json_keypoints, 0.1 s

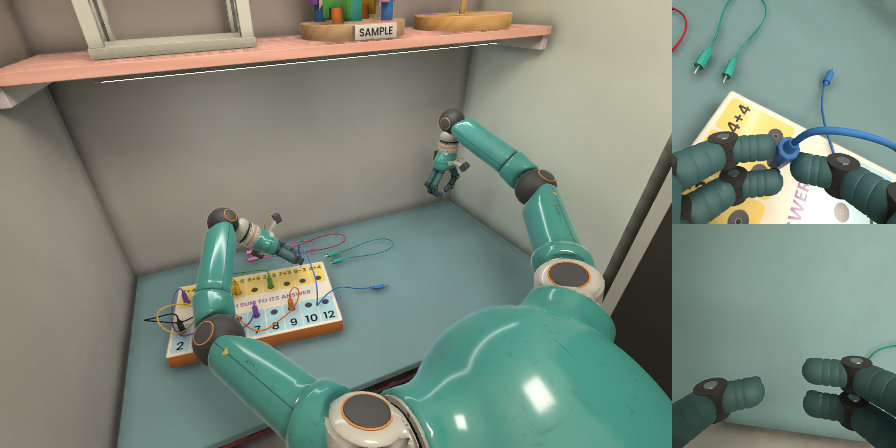R 601 -454 173, 0 1 -100, -3 100 1, 22, tips 0 -20 129, 12 19 131, -12 19 131. L 629 59 120, -20 -71 -68, -96 1 27, 6, tips 0 12 129, 12 -13 131, -12 -8 130. Base. Camera -77 373 716, 72 -44 -54, -55 -84 -4
{"right": {"points": [601.3, -454.8, 293.4, 601.7, -475.2, 173.3, 600.3, -432.8, 173.5], "thumb": [0.0, -20.5, 129.4], "index": [11.5, 19.0, 130.7], "middle": [-11.5, 19.0, 130.7]}, "left": {"points": [653.1, 143.8, 201.2, 617.0, 59.2, 123.1, 641.6, 59.1, 116.0], "thumb": [0.0, 12.5, 129.1], "index": [11.5, -12.9, 130.8], "middle": [-11.5, -7.6, 129.6]}, "base": [0.0, 0.0, 0.000]}

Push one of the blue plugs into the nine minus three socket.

{"right": {"points": [601.3, -454.8, 293.5, 601.6, -475.1, 173.3, 600.3, -432.9, 173.6], "thumb": [0.0, -19.7, 128.8], "index": [11.5, 19.2, 130.8], "middle": [-11.5, 19.2, 130.8]}, "left": {"points": [652.2, 142.9, 166.1, 617.4, 58.2, 87.7, 639.2, 58.1, 81.4], "thumb": [0.0, 10.9, 127.9], "index": [11.5, -10.2, 129.2], "middle": [-11.5, -7.3, 130.0]}}
